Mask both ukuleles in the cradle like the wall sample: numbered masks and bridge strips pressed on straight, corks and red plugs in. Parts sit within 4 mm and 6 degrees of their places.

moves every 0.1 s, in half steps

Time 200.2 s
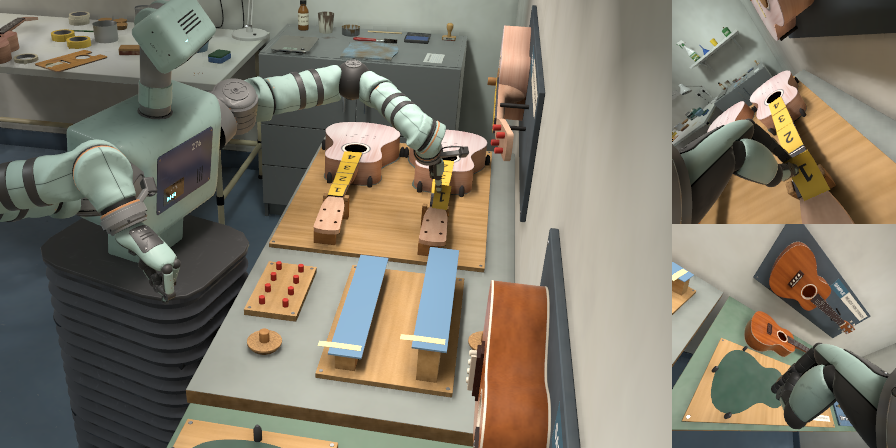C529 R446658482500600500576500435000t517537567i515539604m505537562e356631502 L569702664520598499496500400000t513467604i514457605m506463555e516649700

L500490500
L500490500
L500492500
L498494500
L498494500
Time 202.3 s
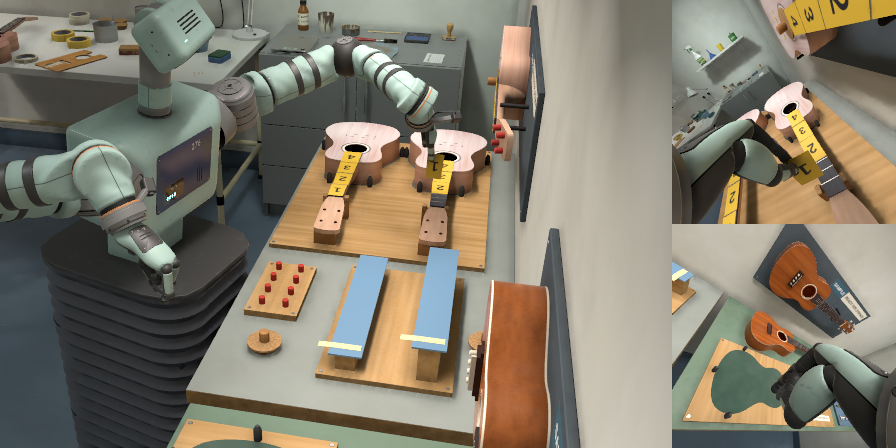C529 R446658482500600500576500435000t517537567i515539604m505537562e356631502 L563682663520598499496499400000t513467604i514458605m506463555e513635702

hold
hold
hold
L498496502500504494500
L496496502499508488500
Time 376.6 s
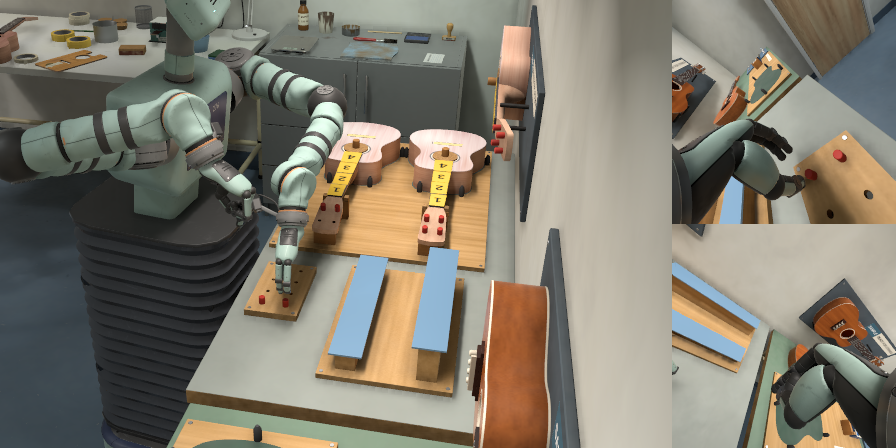C529 R467658538500600500584500446000t517537567i515539604m505537562e375631546 L483716578500600500501500600031t513482604i520439605m505439605e502655671

L498540504
L498520504
hold
hold
hold
hold
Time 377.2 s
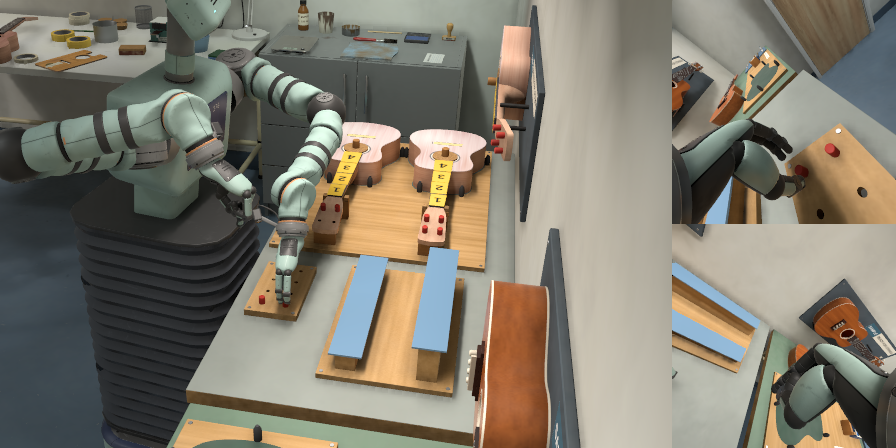C529 R467658538500600500584500446000t517537567i515539604m505537562e375631546 L483721578500600500501500600031t513482604i520439605m505439605e501659671

hold
hold
L500498504
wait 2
Li500501500
L498504504t500495500i500505500m500505500
L498514504i500505500
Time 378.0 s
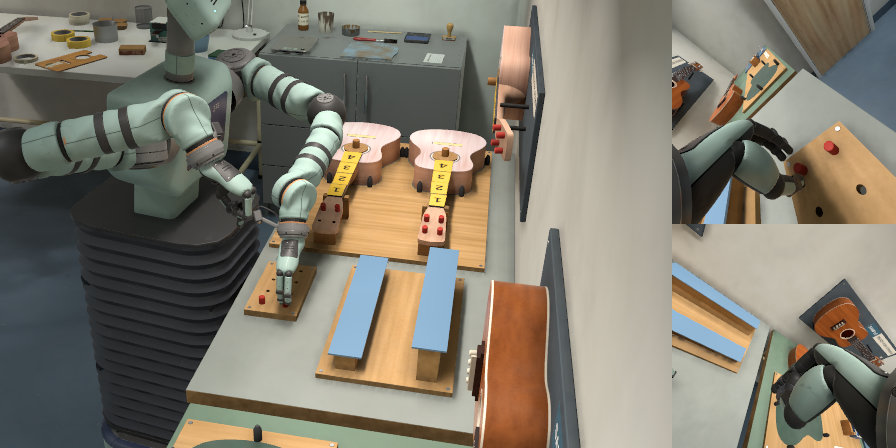C529 R467658538500600500584500446000t517537567i515539604m505537562e375631546 L483722578500600500501500600026t513480604i520442605m505442605e502659671

L498518504i500505500m500505500
L498516502t500497500i500505500m500505500
L496508502t500497500i500505500m500505500
Lt500497500i500506500m500505500
Lt500497500i500506500m500505500
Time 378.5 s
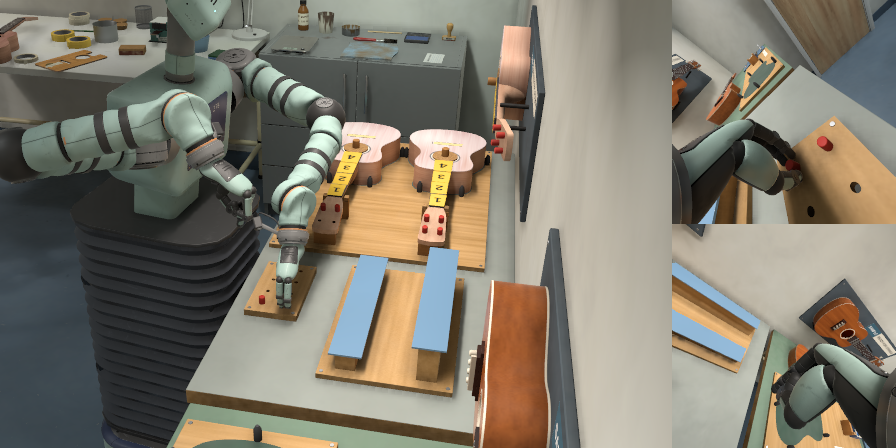C529 R467658538500600500584500446000t517537567i515539604m505537562e375631546 L483725578500600500501500600013t513475604i520450606m505449605e501662671

Lt500497500i500506500m500505500
Lt500496501i500506500m500505500
Li500506500m500505500
Lt500499499i500503499m500501499
L500496504t500494498i499504498m500503498
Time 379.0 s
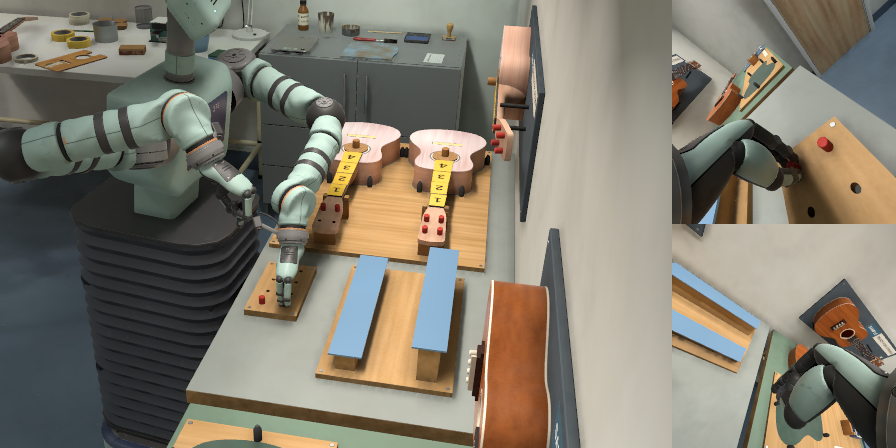C529 R467658538500600500584500446000t517537567i515539604m505537562e375631546 L483725578500600500501500600007t513474605i520455606m505453606e501662671

L500486504t501489496i498505497m499504497
L500470504
L503444508t501492497i499503498
L505422512t501493498i499504499m500503499
L510410521e518440519
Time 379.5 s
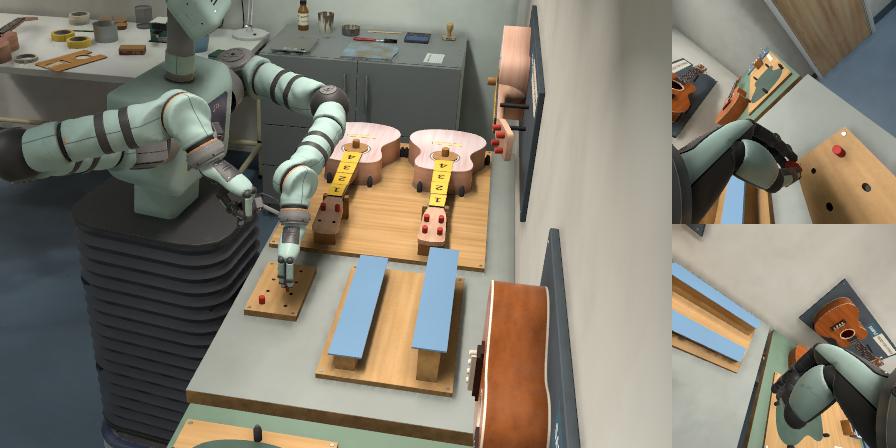C529 R467658538500600500584500446000t517537567i515539604m505537562e375631546 L484712580500600500501500600006t513472604i520454606m505454605e503655673

L515406535t501492497i499505498
L519424561504500500500t501490497i499506498m500505498
L521448585506500500500t501489497
L520474601506500500500m500505497
L519492607506500500500i498507497m500506497
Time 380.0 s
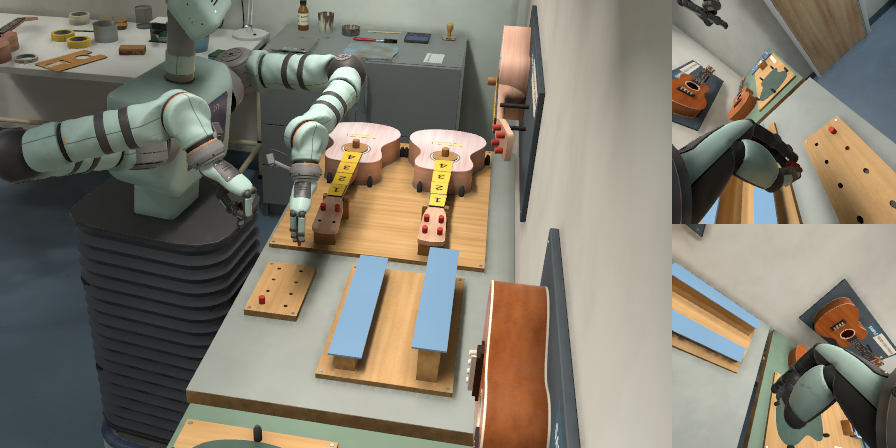C529 R467658539500600500584500446000t517537567i515539604m505537562e375632546 L490698600501600502501498600005t513472604i520455606m505454605e513641689

L517502607508500499500
L517504607508500499500
L517504605508502499500
L517502607508502499500
L519502607508500499500
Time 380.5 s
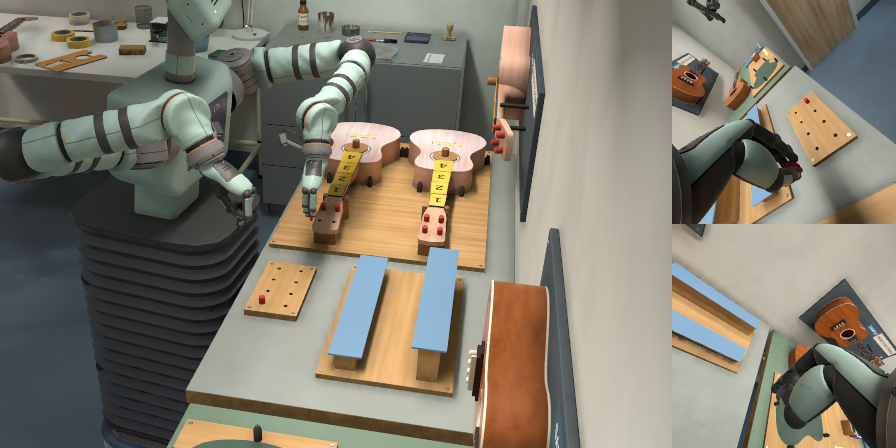C529 R467658538500600501584500446000t517537567i515539604m505537562e375632546 L495699628502600508502492600005t513472604i520456605m505454605e519638714

L519506605508500499500
L515522589508500499500
L510536569508500499500
L505536542
L503528518504500500500t500492498i499504499m500504499
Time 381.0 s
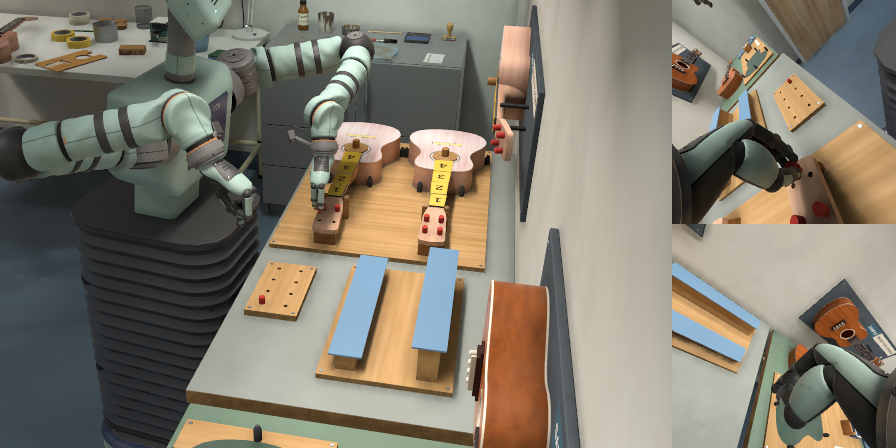C529 R467658539500600500584500446000t517537567i515539604m505537562e374632546 L498706646503599513502487599005t513472604i520456605m506454605e519640732

L498516506
hold
Lm499504498
hold
L500498504
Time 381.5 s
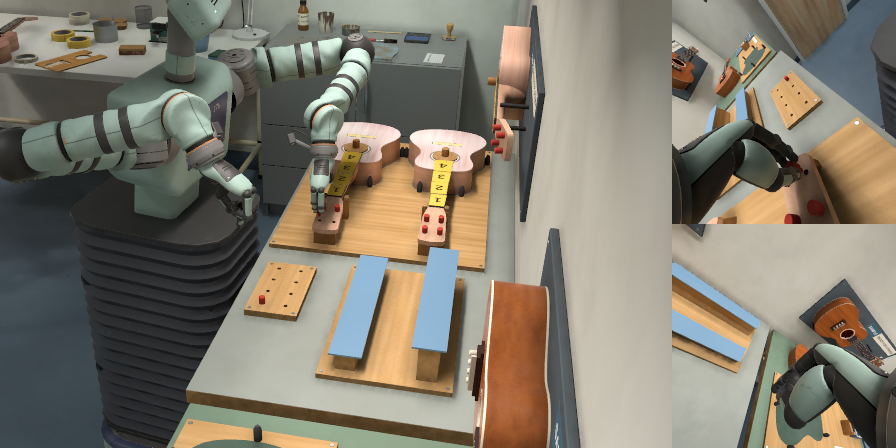C529 R467658539500600500584500446000t517537567i515539604m505537562e375632546 L498707646503599514502486599005t513472604i520455606m505454606e519642732

L498506504
L498514504
L500514504
L502510502
L500508502
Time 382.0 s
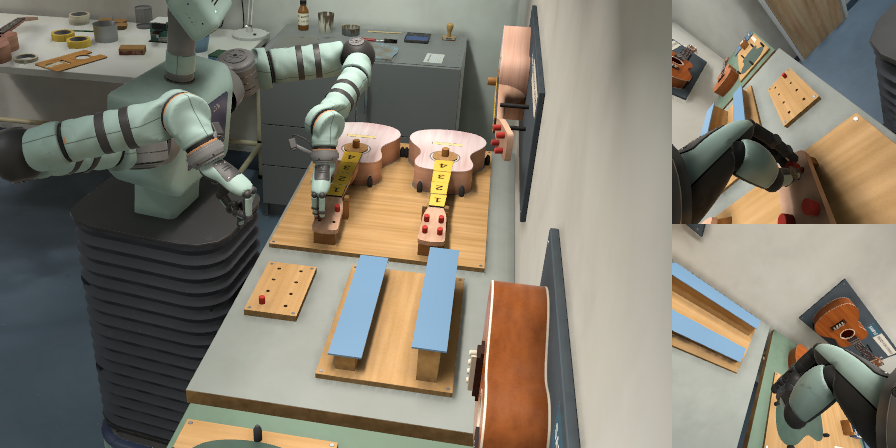C529 R467658538500600500584500446000t517537567i515539604m505537562e375632546 L499711647503599514502486599005t513472604i520455606m505454605e520644732

L500508502
L500510504
L498510506
hold
L498500504
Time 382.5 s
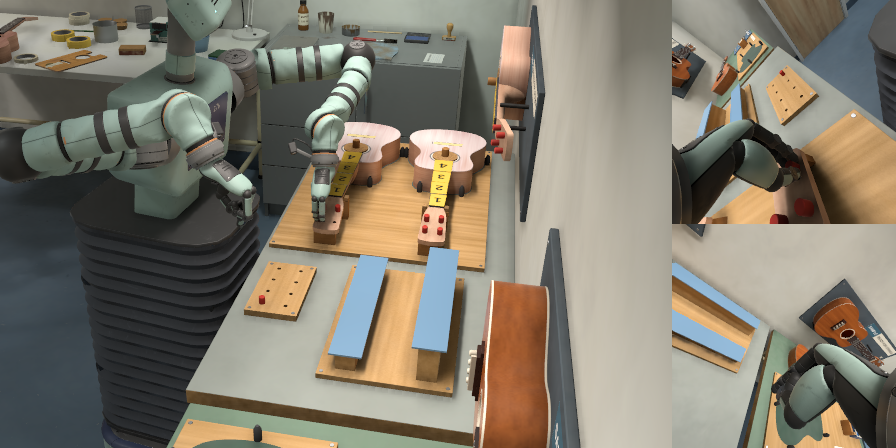C529 R467658538500600500584500446000t517537567i515539604m505537562e375632546 L499713647503599514502486599005t513472604i520455606m505454605e520646732

Lt501490497i498506498m500505498
Lm500505497
Lt501492497i499505498m500504498
Lt500497499i500501499m500501499
Lt500501500i500499500m500499500
Lt500501500i500498500m500499500
Lt500502500i500498500m500498500
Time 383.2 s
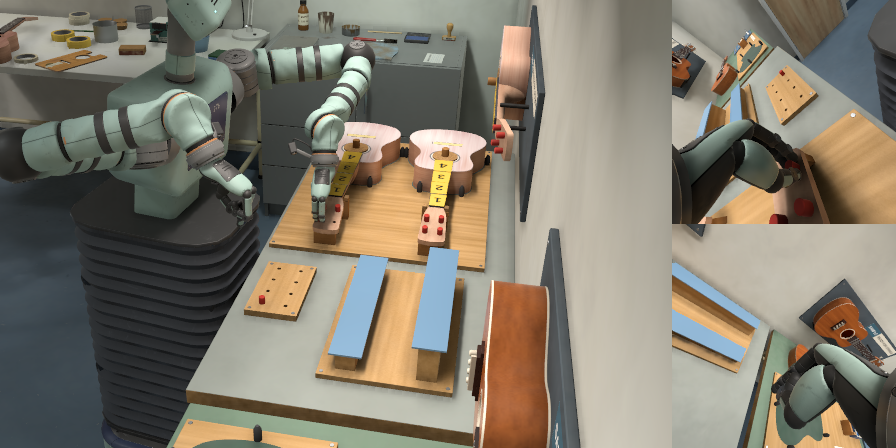C529 R467658539500600500584500446000t517537567i515539604m505537562e375632546 L499714647503599514502486599008t513473604i520454606m505452605e520646732

Lt500503500i500497500m500497500
Lt500506500i500493500m500492500
Lt500510500i500486500m500488500
Lt500507500
Lt500503500i500493500
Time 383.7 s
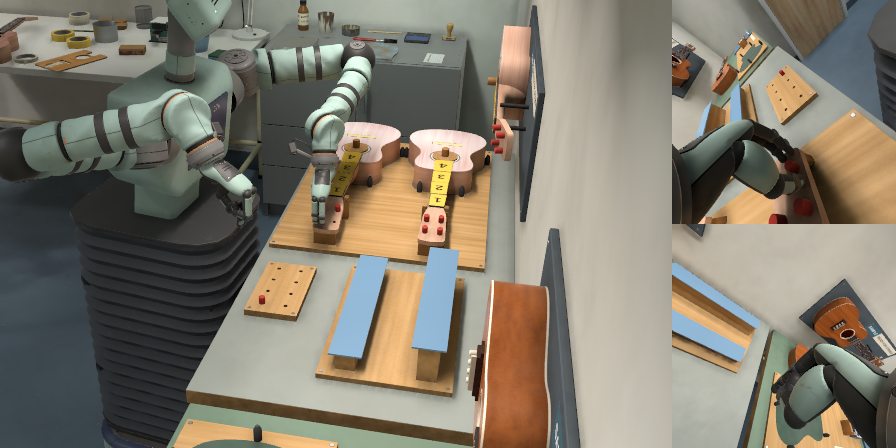C529 R467658539500600500584500446000t517537567i515539604m505537562e375632546 L499714647503599514502486599028t513482604i520442606m505441605e520646732

hold
hold
L498494502
L498486500
L498472496
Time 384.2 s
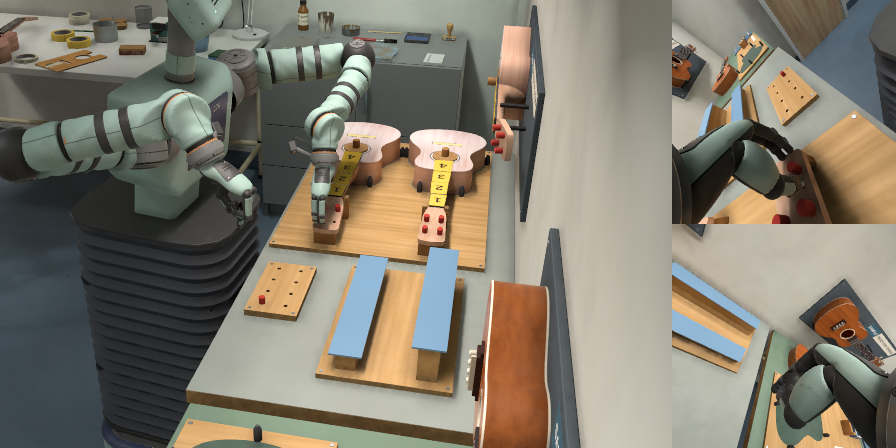C529 R467658539500600500584500446000t517537567i515539604m505537562e375632546 L499713647503599514502486599030t513482604i520440606m505439605e520645732

L493450485
L491434469498500500500
L504438446496500500500
L520454428496500500500
L539474419496500500500
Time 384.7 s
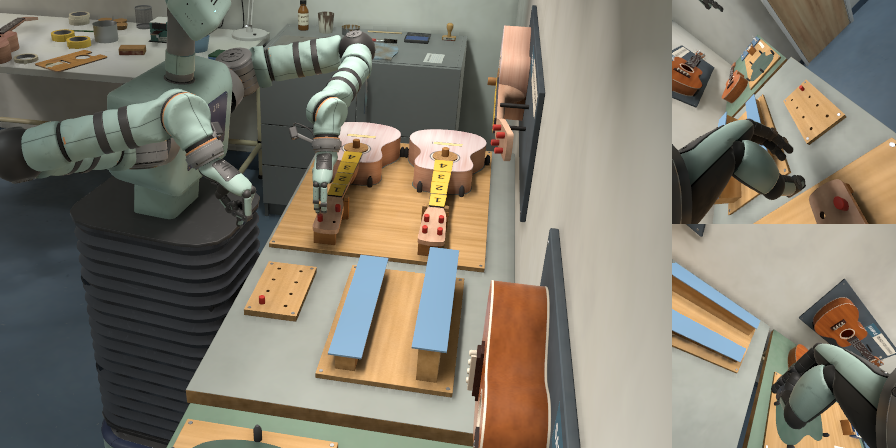C529 R467658538500600500584500446000t517537567i515539604m505537562e375632546 L501698633503599512502488599030t513482604i520440606m505439605e519637722

L549490414494500500500
L549498412494500500500
L539502411494500500500
L512506407494498500500
L482508407492498501500e479516413
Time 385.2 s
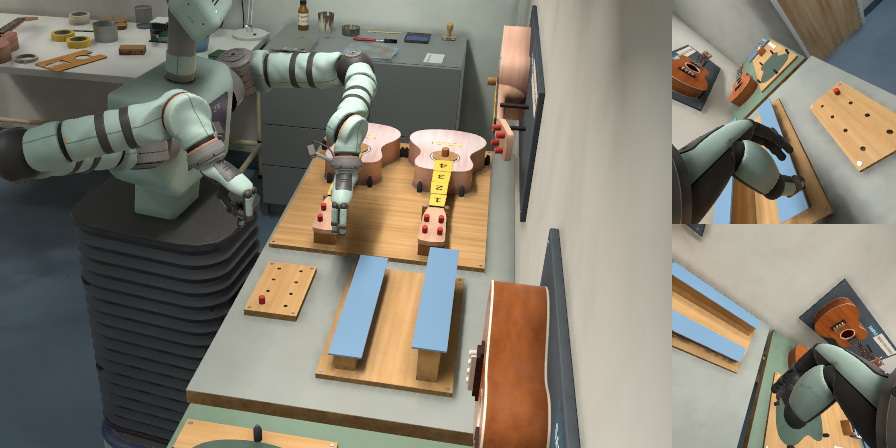C529 R467658539500600500584500446000t517537567i515539604m505537562e375632546 L509699607501600508501492600030t513482604i520440606m505439605e518643702

L453508418492500499500
L430512431492500499500
L415512445
L408512453494500500500
L406512456494500500500
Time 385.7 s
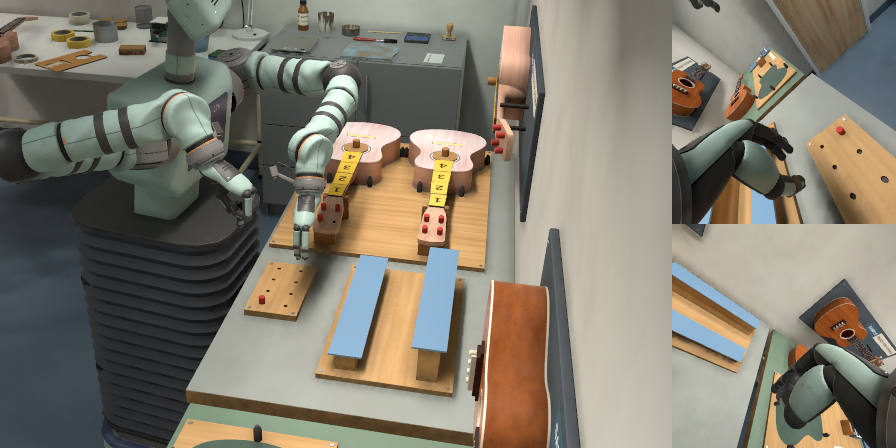C529 R467658538500600500584500446000t517537567i515539604m505537562e375632546 L491702590501600503501497600030t513482604i520440606m505439605e510644683

L406516458494500500500
L415524463
L427536470496500500500
L454554482
L482566495
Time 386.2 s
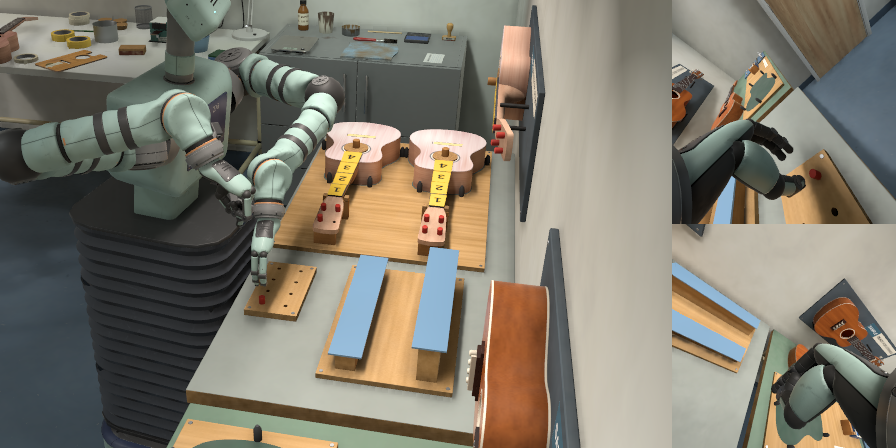C529 R467658538500600500584500446000t517537567i515539604m505537562e375632546 L471712581501600501501499600030t513482604i520440606m505439605e501649670

L496552502
L500532504
L500514504
hold
hold
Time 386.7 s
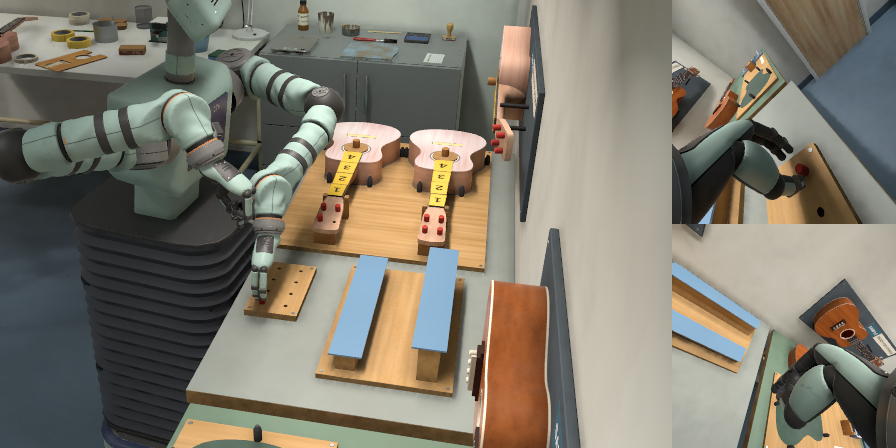C529 R467658538500600500584500446000t517537567i515539604m505537562e375632546 L471721581500600500501500600030t513482604i520440606m505439605e500655669

hold
L498506502t500497500i500504500m500503500
L498516502t500495500i500507500m500505500
L498518504m500505500
L496516504t500496500i499507499m500505500
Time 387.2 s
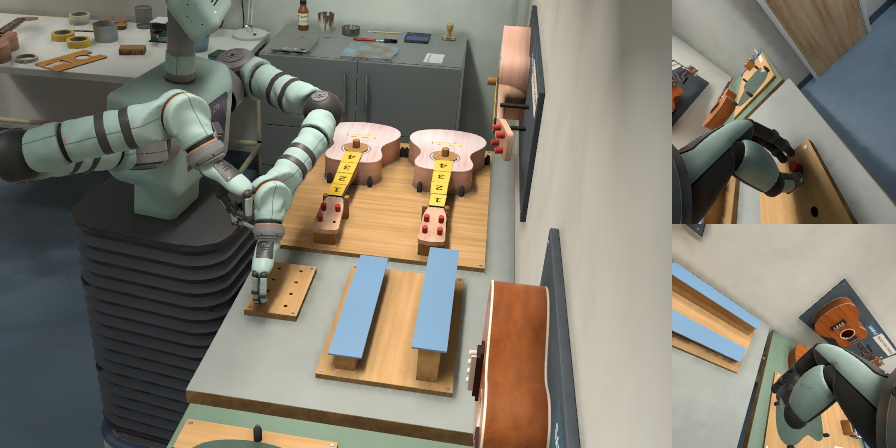C529 R467658538500600500584500446000t517537567i515539604m505537562e375632546 L471724581500600500501500600022t513479604i521445606m505443605e500657669

L498508502t500496500i499507499m500505500
L498500502i500506500m500505500
Lt500496500i500504500m500505500
Lt500496500i500505500m500505500
Lt500496500i500505500m500505500
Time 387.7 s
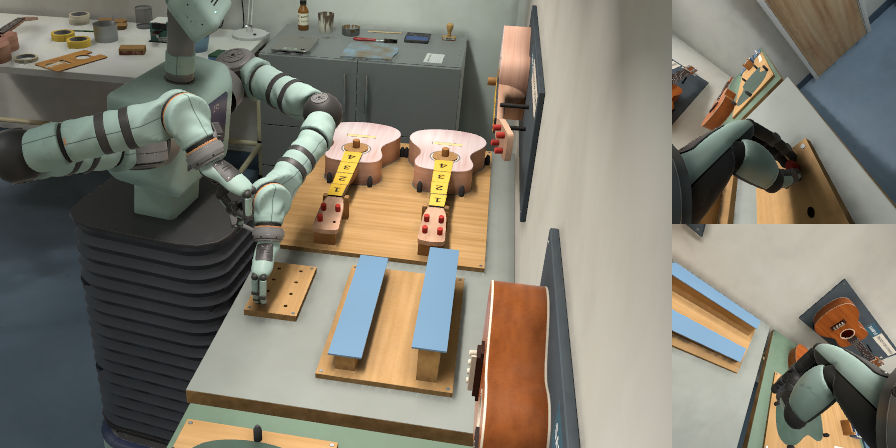C529 R467658538500600500584500446000t517537567i515539604m505537562e375632546 L470725581500600500501500600009t513474604i520453605m505451605e499658669

Lt500501500i500502500m500505500
Lt500499500m500502500
L500496504t500494498i499503498m500502498
L500484504t501488497i499505498m500503498
L500468504t501489497e502476502
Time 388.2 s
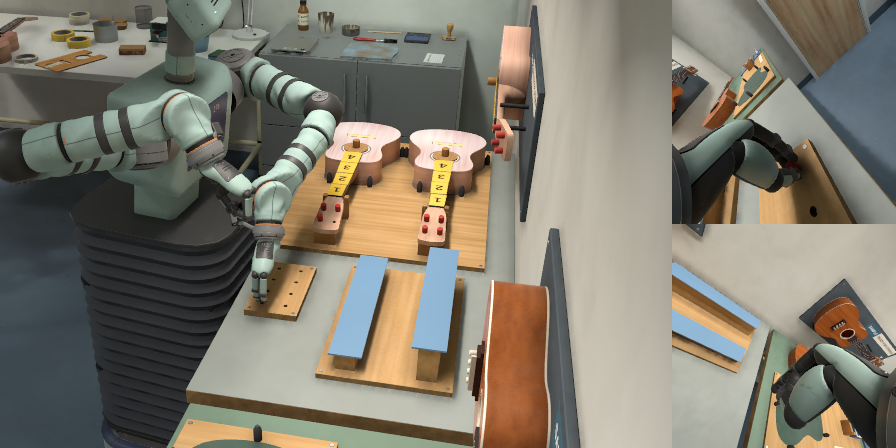C529 R467658538500600500584500446000t517537567i515539604m505537562e375632546 L471723581500600500501500600006t513472604i520455605m506453605e500657669

L503442508t501491497e506458505
L507420513t501492498m499504498e511448513
L514406523e518440527
L521404536t501491497i498505498m500505497e525438540
L533428560502500500500t501489497i498506498e535452555
